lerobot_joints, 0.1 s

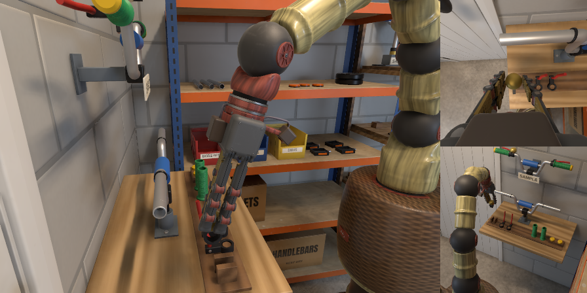R joints -33 20 16 82 -9 46 28, 644 360 177, 29 6 -95, 17 -99 -1, 41. Torso joints 155. Base. Camera 639 767 435, -2 -95 -32, -100 2 0
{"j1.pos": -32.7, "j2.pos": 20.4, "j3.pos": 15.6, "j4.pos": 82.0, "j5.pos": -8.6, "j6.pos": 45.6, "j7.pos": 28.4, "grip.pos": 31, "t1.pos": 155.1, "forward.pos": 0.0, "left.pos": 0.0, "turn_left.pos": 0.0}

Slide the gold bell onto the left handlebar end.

{"j1.pos": -33.9, "j2.pos": 27.1, "j3.pos": 11.1, "j4.pos": 71.6, "j5.pos": -7.3, "j6.pos": 54.4, "j7.pos": 28.2, "grip.pos": 30, "t1.pos": 155.0, "forward.pos": 0.0, "left.pos": 0.0, "turn_left.pos": 0.0}
